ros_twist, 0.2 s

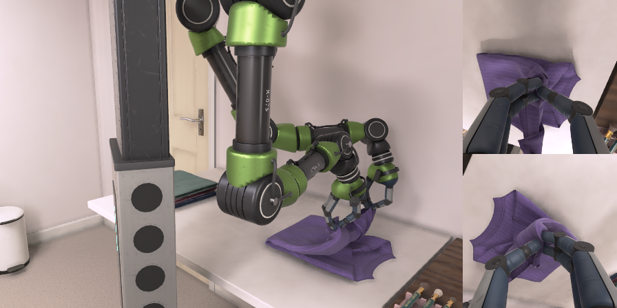R 408 -36 137, -9 19 -98, -95 28 14, 0, tips 0 -7 141, 12 10 144, -12 9 144. L 589 47 137, -9 19 -98, 42 -88 -21, 0, tips 0 4 140, 12 -6 144, -12 -6 144. Base. Camera -203 -886 590, 32 92 -25, 95 -33 1

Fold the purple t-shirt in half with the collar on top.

right_twist: {linear: {x: 0.019, y: -0.040, z: -0.087}, angular: {x: 0.15, y: 0.08, z: -0.10}}
right_gripper: {position: 0.000}
right_thumb: {thumb_x: 0.000, thumb_y: 0.000, thumb_z: 0.000}
right_index: {index_x: 0.000, index_y: 0.000, index_z: 0.000}
right_middle: {middle_x: 0.000, middle_y: 0.000, middle_z: 0.000}
left_twist: {linear: {x: 0.017, y: -0.038, z: -0.086}, angular: {x: 0.20, y: 0.09, z: 0.00}}
left_gripper: {position: 0.000}
left_thumb: {thumb_x: 0.000, thumb_y: 0.000, thumb_z: 0.000}
left_index: {index_x: 0.000, index_y: 0.000, index_z: 0.000}
left_middle: {middle_x: 0.000, middle_y: 0.000, middle_z: 0.000}
cmd_vel: {linear: {x: 0.000, y: 0.000}, angular: {z: 0.00}}
